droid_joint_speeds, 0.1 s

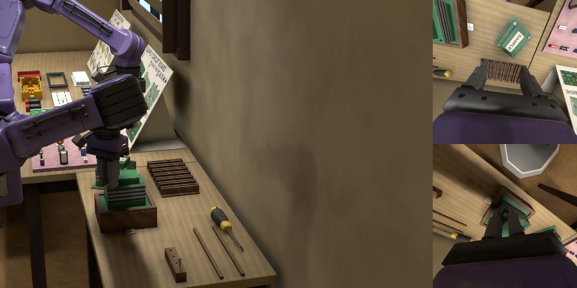R joints 116 25 71 124 -49 -85 72, 338 -23 899, 0 0 -100, -70 72 0, 18. L joints 161 33 22 117 -22 -74 56, 436 225 975, 0 0 -100, 2 100 0, 68. Torso joints 676. Base. Camera 120 -1618 1591, 28 90 -35, 96 -29 2

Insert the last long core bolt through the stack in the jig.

[-0.09, 0.64, 0.25, 0.20, 0.12, -0.56, -1.29, 0.81, -0.02, -0.02, 0.01, -0.01, 0.00, 0.01, 0.00, 0.27, 0.004, 0.000, 0.000, 0.00]
